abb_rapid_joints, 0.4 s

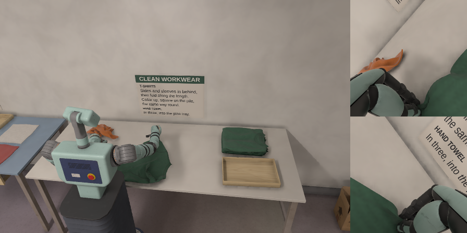R joints 54 21 -19 39 52 -53 6, 679 -232 23, 3 0 -100, 97 24 3, 0, tips 12 31 105, 18 41 105, 3 40 105. L joints 27 22 -27 95 34 -86 61, 523 163 21, 0 0 -100, -100 1 0, 0, tips 12 -29 105, 18 -39 104, 3 -41 105. Torso joints 291. Base. Camera -1074 -774 1449, 82 17 -55, 17 -98 -6
T_ROB_R: MoveAbsJ [54.1,21.0,-18.8,38.8,52.0,-52.6,6.2], vmax, fine, tool0;
T_ROB_R: g_MoveTo 0.0;
T_ROB_R: Set_thumb [12.0,30.6,104.7];
T_ROB_R: Set_index [18.2,41.0,105.2];
T_ROB_R: Set_middle [3.0,40.5,105.4];
T_ROB_L: MoveAbsJ [26.9,22.2,-26.6,95.0,34.2,-86.3,60.9], vmax, fine, tool0;
T_ROB_L: g_MoveTo 0.0;
T_ROB_L: Set_thumb [11.9,-29.2,105.1];
T_ROB_L: Set_index [18.0,-38.7,104.4];
T_ROB_L: Set_middle [3.2,-40.8,105.3];
Set_torso [291.2];
Set_base [0.0,0.0,0.0];

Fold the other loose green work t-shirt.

T_ROB_R: MoveAbsJ [52.0,22.2,-18.3,44.3,51.5,-53.4,8.2], vmax, fine, tool0;
T_ROB_R: Set_thumb [18.9,71.4,78.2];
T_ROB_R: Set_index [13.6,13.2,87.2];
T_ROB_R: Set_middle [5.1,25.9,95.7];
T_ROB_L: MoveAbsJ [27.5,22.3,-25.5,96.1,35.8,-88.5,61.0], vmax, fine, tool0;
T_ROB_L: Set_thumb [19.1,-71.6,78.4];
T_ROB_L: Set_index [13.0,-12.8,86.8];
T_ROB_L: Set_middle [4.3,-26.9,96.8];
Set_base [-0.1,0.0,0.0];
